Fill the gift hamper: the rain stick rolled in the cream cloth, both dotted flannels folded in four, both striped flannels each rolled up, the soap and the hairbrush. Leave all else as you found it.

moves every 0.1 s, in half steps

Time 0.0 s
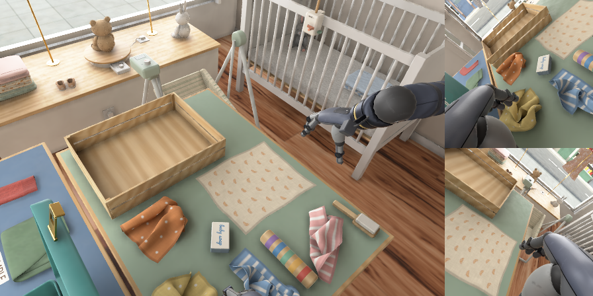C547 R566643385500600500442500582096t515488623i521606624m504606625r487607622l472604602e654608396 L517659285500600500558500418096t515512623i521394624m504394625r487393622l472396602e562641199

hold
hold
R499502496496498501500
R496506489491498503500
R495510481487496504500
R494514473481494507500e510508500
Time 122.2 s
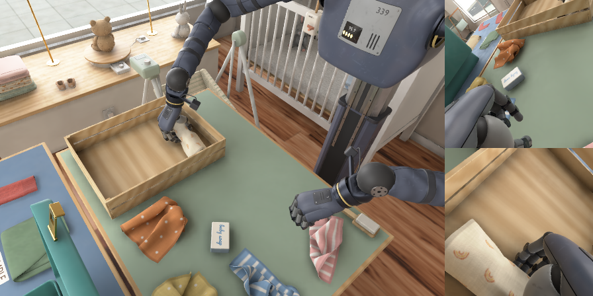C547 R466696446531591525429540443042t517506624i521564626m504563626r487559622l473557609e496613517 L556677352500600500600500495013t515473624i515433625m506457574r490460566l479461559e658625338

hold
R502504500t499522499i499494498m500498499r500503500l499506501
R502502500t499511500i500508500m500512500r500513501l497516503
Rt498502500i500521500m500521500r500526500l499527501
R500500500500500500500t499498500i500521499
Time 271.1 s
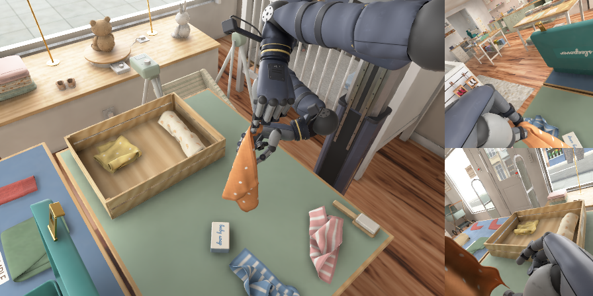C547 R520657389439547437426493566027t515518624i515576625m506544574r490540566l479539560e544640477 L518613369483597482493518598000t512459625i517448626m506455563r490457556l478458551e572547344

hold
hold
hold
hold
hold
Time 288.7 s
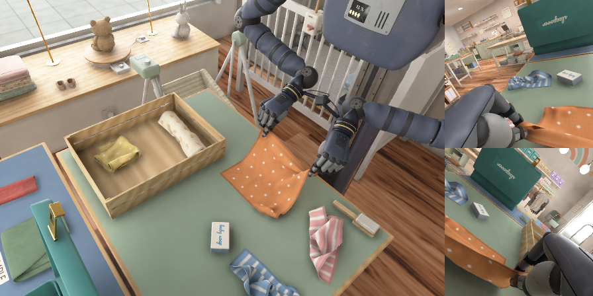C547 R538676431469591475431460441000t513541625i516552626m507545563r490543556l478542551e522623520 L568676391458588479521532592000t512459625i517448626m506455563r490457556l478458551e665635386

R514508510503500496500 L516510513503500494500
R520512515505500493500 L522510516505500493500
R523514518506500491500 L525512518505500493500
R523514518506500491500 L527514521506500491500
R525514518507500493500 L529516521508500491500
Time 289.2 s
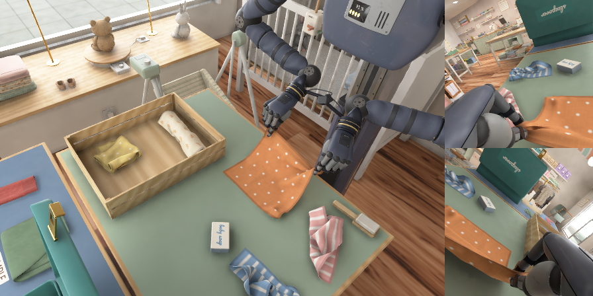C547 R544680435474594479428467439000t513541625i516552626m507545563r490543556l478542551e524623522 L574679395464592483523527594000t512459625i517448626m506455563r490457556l478458551e668634389

R525516520507500493500 L527516521508500491500
R523514518506500491500 L525514518505500493500
R522512516505500493500 L523512518505500493500e508496501
R516510513505500495500 L518510513505500495500
R511508508503500496500 L513508508503500496500
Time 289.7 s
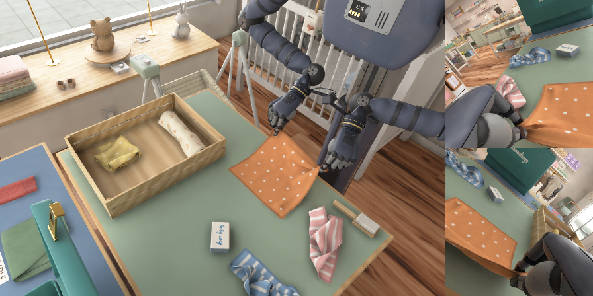C547 R550683440480597484426475437000t513541625i516552626m507545563r490543556l478542551e526623523 L581683400469594488525520595000t512459625i517448626m506455563r490457556l478458551e671632390

R506504503 L507504505
L502500502500500498500
L500500500
hold
hold
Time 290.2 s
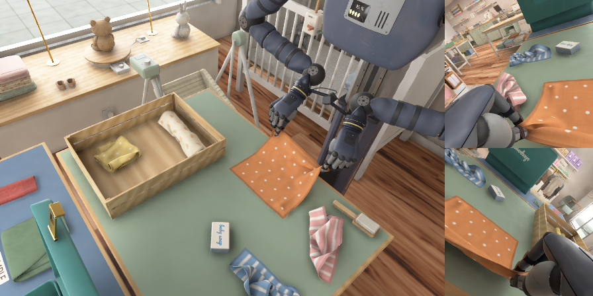C547 R550684440481597484426475437000t513541625i516552626m507545563r490543556l478542551e527623523 L582684401471595488525519595000t512459625i517448626m506455563r490457556l478458551e672632390

R492496497502500498500 L492496497502500500500
R483494493503498496500 L485494493502498498500
R472492487505498495500e471488493 L476492488505498497500
R464492482507496493500 L470490485507498495500
R459492477510496489500 L463490480509496493500
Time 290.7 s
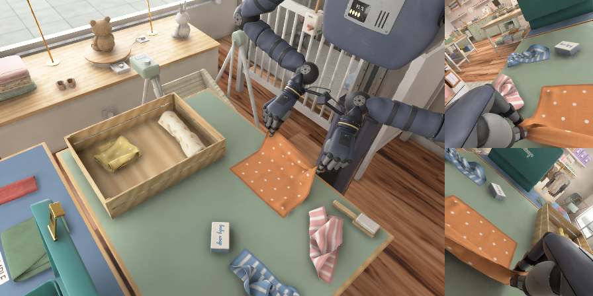C547 R545682438485598488427480435000t513541625i516552626m507545563r490543556l478542551e522621522 L577682399473596491524516596000t512459625i517448626m506455563r490457556l478458551e669634390

R456492474510498486500 L461492475512496490500
R456494472510498486500 L460496473512498488500
R456498470511498484500 L458498471512498486500e453518488
R457502469513500482500 L459500469515500482500
R457504467517500481500e461490463 L459502467517500481500
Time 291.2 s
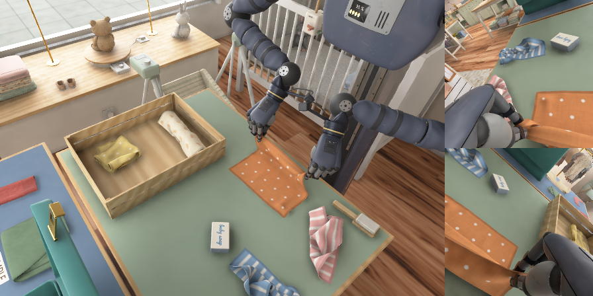C547 R534682431499600498426498433000t513541625i516552626m507545563r490543556l478542551e513618517 L567681392485599502523501597000t512459625i517448626m506455563r490457556l478458551e657638389

R459506465520500479500e462492457 L459508465518500479500
R459510463518500477500e465492456 L459510465518500477500
R461516467518500477500 L461514465518500479500
R462518469518500479500 L461518467518500479500
R464524470518500479500 L462524469518500479500
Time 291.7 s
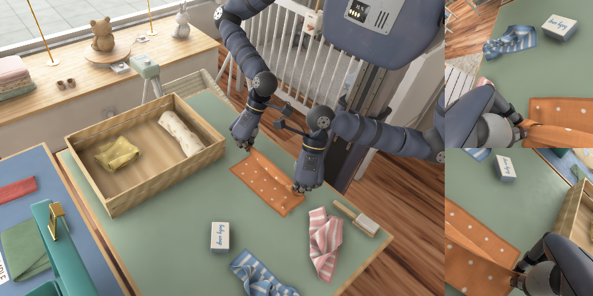C547 R524685422520597517429526435000t512541625i516552626m507545563r490543556l478542551e505616506 L556685383506598521521479595000t512458625i517448626m506455563r490457556l478458551e641641386

R466530470518500479500 L466528470518500479500
R468534472518500479500 L468534472517500481500
R472536475517500481500 L470536475515500480500
R475536480513500482500 L475536480515500482500
R481534483510500486500 L481532483512500486500
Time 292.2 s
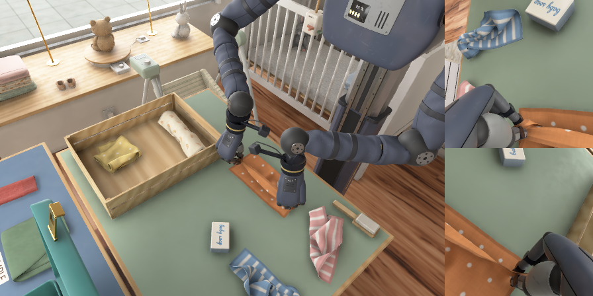C547 R516695415537588530436548440000t512541625i516552626m507545563r490543556l478542551e502617494 L549694377523591535515461591000t512458625i517448626m506455563r490457556l478458551e624640384

R486528490510500489500 L488528488508500489500
R491518492507500493500 L491520492505500493500
R496510497
L498502500
hold
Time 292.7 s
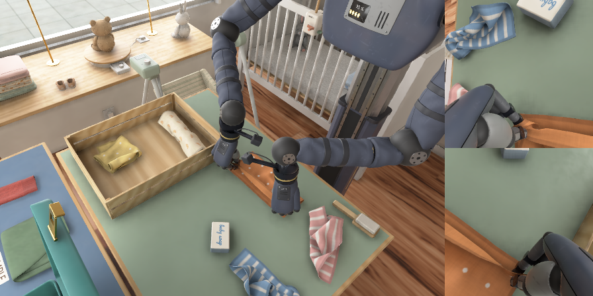C547 R515698414541585534438553443000t512541625i516552626m507545563r490543556l478542551e502618489 L548698376527588538513457589000t512458625i517448626m506455563r490457556l478458551e619639383

hold
R500500500
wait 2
Lt504488496i502513495m500500502r500501502l500501501
L502500500t503502499i499498499m500501507r500501504l501502506
Lt503512500i498488500m500501507r500502508l501502505
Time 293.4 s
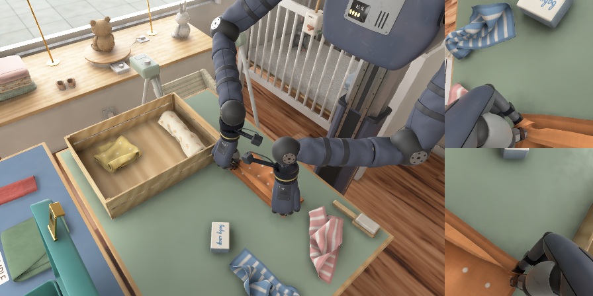C547 R515698414541585534438553443000t512541625i516552626m507545563r490543556l478542551e502618489 L548698376527588538513457589000t512460625i517447626m506456568r490458559l479460554e619639383

Lt503514499i497486499m500500506r500501505l500501503
Lt502512499i498487499m500500505l500500502
Lt500505500i499495500r500500502
Lt500501500l500500502
Lt500497500i500499500r500500503l500500503
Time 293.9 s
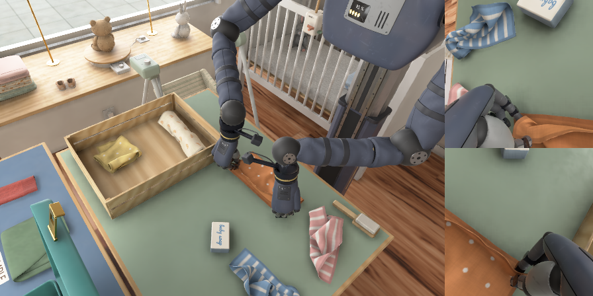C547 R515698414541585534438553443000t512541625i516552626m507545563r490543556l478542551e502618489 L548698376527588538513457589012t515472624i515434625m506456574r490459564l478461558e619639383

Lt500491499i501505499m500500499r500500501l501500501
Lt501487497i502509497m500500497r500500497l501499498
Lt501486496i502512497r500500497
Lt500507501i499496501m500500502r500500502l500500501
Lm500500502r500500502l500501503
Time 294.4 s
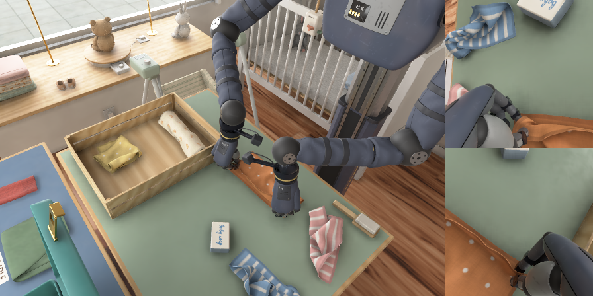C547 R515698414541585534438553443000t512541625i516552626m507545563r490543556l478542551e502618489 L548698376527588538513457589000t516461622i517442623m506457572r490459563l479460557e619639383

Lt499512503m500500502r500500502
Lm500500501r500500501
Lt500501500
hold
L499498496
L495496491
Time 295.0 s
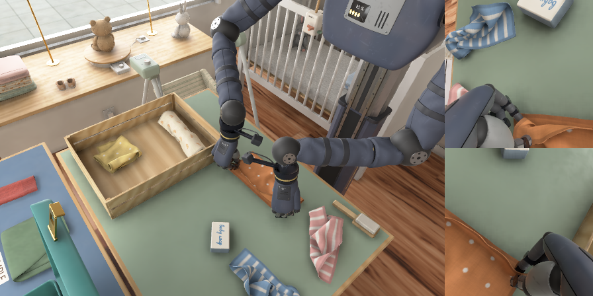C547 R515698414541585534438553443000t512541625i516552626m507545563r490543556l478542551e502618489 L548698375527588538513457589011t515472624i515435625m506456574r491460566l479461560e619639383

L492492485
L489488480
L490482474
L492476472e492494476
L494472473
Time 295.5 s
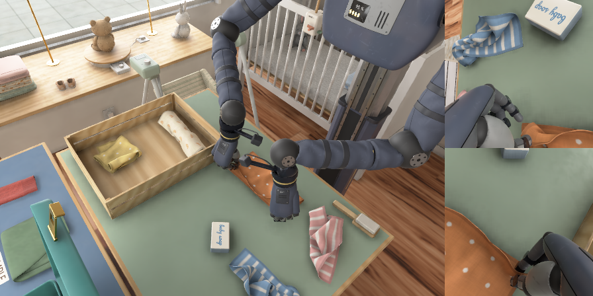C547 R515698414541585534438553443000t512541625i516552626m507545563r490543556l478542551e502618489 L546694370527588538513457589011t515472624i515435625m506456574r491460566l479461560e617638379

L498470475
L501474482500500502500
L504476488499502504500e511496480
L506478491501506508500e521496473
L508480491500508512500e531496471
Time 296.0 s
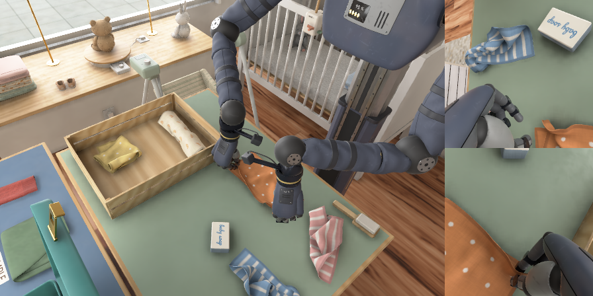C547 R515698414541585534438553443000t512541625i516552626m507545563r490543556l478542551e502618489 L546687365525589537517458589011t515472624i515435625m506456574r491460566l479461560e619637374

L509482493501510518500e542498479
L509480493500512522500
L509482495499516528500
L509484495499518532500e565504501
L509486495499518532500e568502503
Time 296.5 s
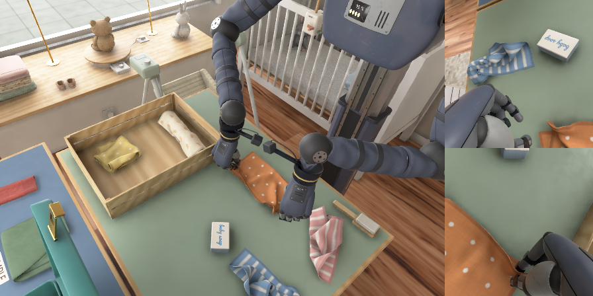C547 R515698414541585534438553443000t512541625i516552626m507545563r490543556l478542551e502618489 L547682364509593535536464586011t515472624i515435625m506456574r491460566l479461560e633637370

L507488497499518532500
L504492499499514528500
L502496498500510522500
L502496500500506512500
hold
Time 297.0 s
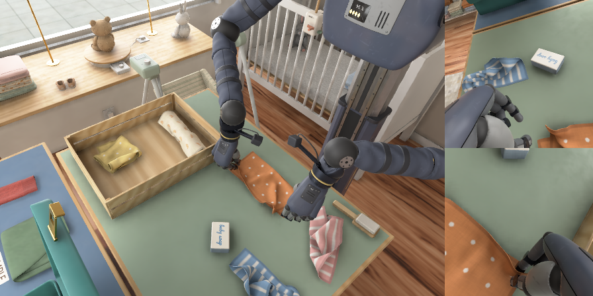C547 R515698414541585534438553443000t512541625i516552626m507545563r490543556l478542551e502618489 L548680363493594534553475581011t515472624i515435625m506456574r491460566l479461560e646636370

L500500500
L500502500500500500500
L500500500
hold
Lt500502500i500498500
L498500502498506502500
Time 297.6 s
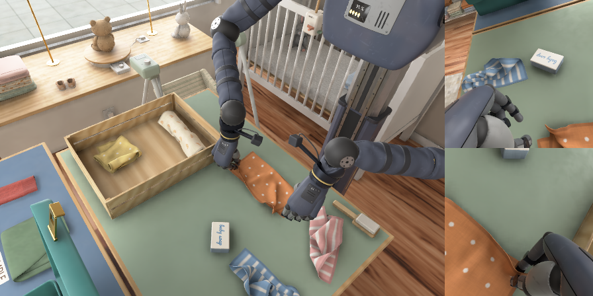C547 R515698414541585534438553443000t512541625i516552626m507545563r490543556l478542551e502618489 L548680363492594534553475581012t515472624i515434625m506456574r491460566l479461560e646636370

L495500503496512501500
L495500505494520501500
L493500507493526503500
L492502511491530503500
L492504511489532502500
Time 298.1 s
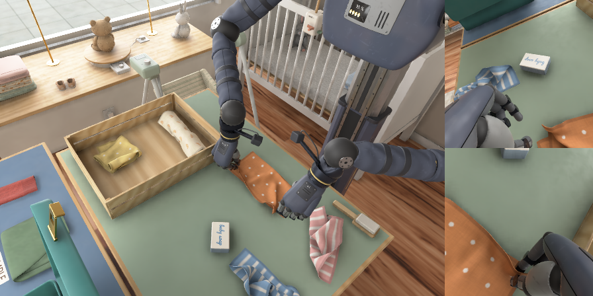C547 R515698414541585534438553443000t512541625i516552626m507545563r490543556l478542551e502618489 L546680365497596529568481571014t515473624i515433625m506456574r491460566l479461560e646635366

L492504513489534504500
L492504513489534504500
L492506511489530502500
L492506511491528503500
L492508511491526503500
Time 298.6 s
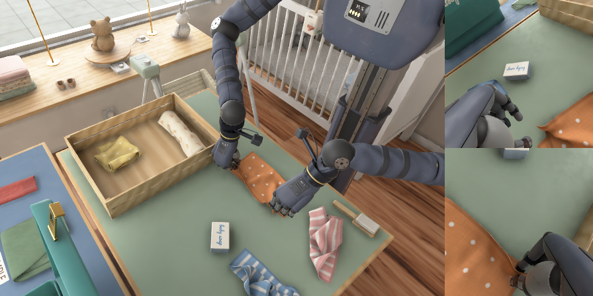C547 R515698414541585534438553443000t512541625i516552626m507545563r490543556l478542551e502618489 L544682367501598521585488552014t515473624i515433625m506456574r491460566l479461560e645633361

L492508509491524503500
L494508509494520501500
L496510510496518501500
L494510509496514501500
L495510507496512501500
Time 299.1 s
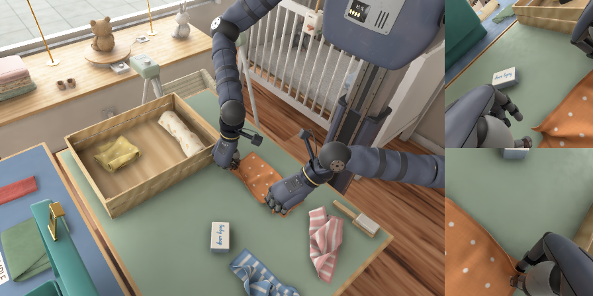C547 R515698414541585534438553443000t512541625i516552626m507545563r490543556l478542551e502618489 L543684369503599514594492534014t515473624i515433625m506456574r491460566l479461560e644632359

L495512507498508502500
L495514507498506502500
L496514510
L497518508
L497524506
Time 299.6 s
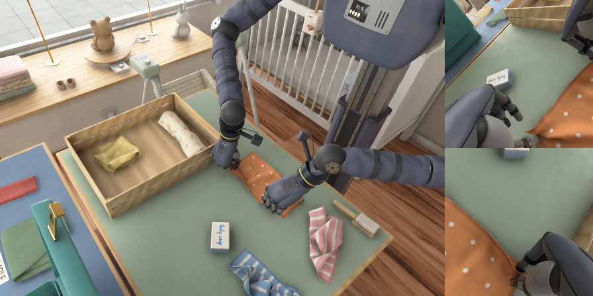C547 R515698414541585534438553443000t512541625i516552626m507545563r490543556l478542551e502618489 L541688371503599512596494529014t515473624i515433625m506456574r491460566l479461560e643632360

L497528506
L497528506
L499528506
L499524504
L502518502
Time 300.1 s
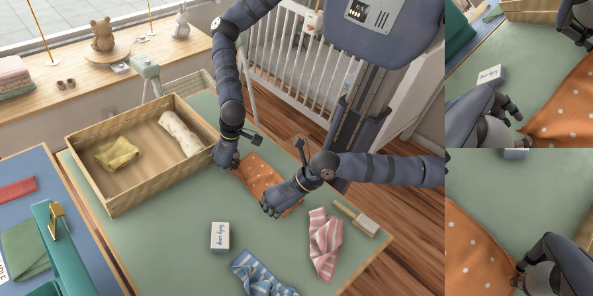C547 R515698414541585534438553443000t512541625i516552626m507545563r490543556l478542551e502618489 L541695373503599512595493529014t515473624i515433625m506456574r491460566l479461560e642634363

L500510502
hold
hold
hold
Lt500495500i500503500
hold
